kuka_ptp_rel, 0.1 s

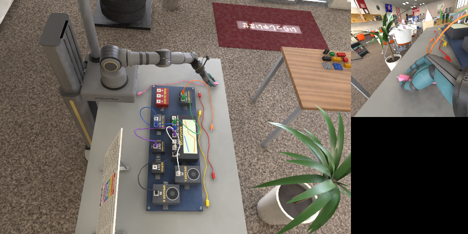R joints -6 89 45 55 56 -78 10, 667 125 17, 81 -1 -58, -1 -100 1, 16, tips 12 19 104, 13 59 105, 5 37 62. Torso joints 580. Base. Camera 275 -852 1184, 10 51 -85, 99 -1 11

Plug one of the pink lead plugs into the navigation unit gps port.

PTP_REL {A1 0.22, A2 -0.15, A3 0.00, A4 0.40, A5 -0.07, A6 0.15, A7 0.23}
GRIP(15.8)
